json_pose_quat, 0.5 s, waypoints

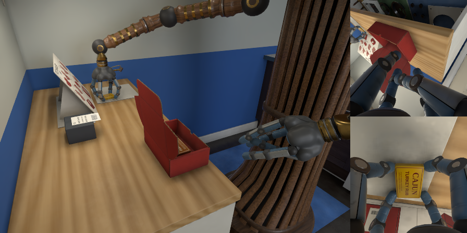R 757 -660 886, 0 0 -100, 56 83 0, 82, tips 0 -50 179, 53 1 179, 1 51 179, -51 -1 178. L 491 246 994, 50 -65 -57, -35 46 -82, 0, tips 0 -29 159, 32 -5 189, -1 -37 190, -32 -3 189. Base. Camera 951 608 1382, -41 -79 -46, -89 46 1
{"right": {"position": [0.757, -0.660, 0.886], "rotation": [0.000, 0.293, 0.956, 0.002], "gripper": 0.082, "thumb": [0.000, -0.050, 0.179], "index": [0.053, 0.001, 0.179], "middle": [0.001, 0.051, 0.179], "ring": [-0.051, -0.001, 0.178]}, "left": {"position": [0.491, 0.246, 0.994], "rotation": [0.149, -0.284, 0.840, -0.437], "gripper": 0.000, "thumb": [0.000, -0.029, 0.159], "index": [0.032, -0.005, 0.189], "middle": [-0.001, -0.037, 0.190], "ring": [-0.032, -0.003, 0.189]}, "base": [0.000, 0.000, 0.000]}

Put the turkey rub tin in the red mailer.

{"right": {"position": [0.757, -0.659, 0.884], "rotation": [0.000, 0.294, 0.956, 0.001], "gripper": 0.062, "thumb": [0.000, -0.035, 0.174], "index": [0.034, -0.006, 0.173], "middle": [-0.003, 0.030, 0.172], "ring": [-0.034, 0.005, 0.173]}, "left": {"thumb": [0.000, -0.030, 0.158], "middle": [-0.001, -0.034, 0.190], "ring": [-0.032, -0.003, 0.190]}}
